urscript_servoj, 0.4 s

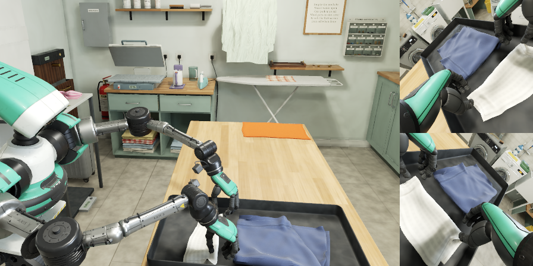R joints 91 26 -74 64 72 -70 22, 671 -106 202, -16 3 -99, 95 29 -15, 23, tips 15 28 125, 21 66 125, 4 65 125, -13 66 121, -28 67 109. L joints 108 25 -106 63 97 -55 23, 670 94 200, -17 -3 -99, -94 30 15, 22, tips 15 -28 124, 21 -66 125, 4 -66 125, -13 -66 122, -28 -68 109. Torso joints 218. Base. Camera 703 -895 879, -10 93 -37, 99 11 0
servoj([1.5812, 0.4575, -1.2860, 1.1202, 1.2498, -1.2163, 0.3770]) # right
rq_move(195) # right
set_thumb([0.015, 0.028, 0.125]) # right
set_index([0.021, 0.066, 0.125]) # right
set_middle([0.004, 0.065, 0.125]) # right
set_ring([-0.013, 0.066, 0.121]) # right
set_little([-0.028, 0.067, 0.109]) # right
servoj([1.8933, 0.4295, -1.8531, 1.1030, 1.6912, -0.9642, 0.3992]) # left
rq_move(196) # left
set_thumb([0.015, -0.028, 0.124]) # left
set_index([0.021, -0.066, 0.125]) # left
set_middle([0.004, -0.066, 0.125]) # left
set_ring([-0.013, -0.066, 0.122]) # left
set_little([-0.028, -0.068, 0.109]) # left
set_torso([0.218])
set_base([0.000, 0.000, 0.0000])

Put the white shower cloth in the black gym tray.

servoj([1.6156, 0.5560, -1.3111, 1.3006, 1.1773, -1.1462, 0.4739]) # right
set_index([0.021, 0.065, 0.125]) # right
set_little([-0.028, 0.068, 0.109]) # right
servoj([1.9898, 0.5264, -1.9080, 1.2905, 1.5791, -0.8515, 0.5288]) # left
set_middle([0.004, -0.065, 0.125]) # left
set_torso([0.217])
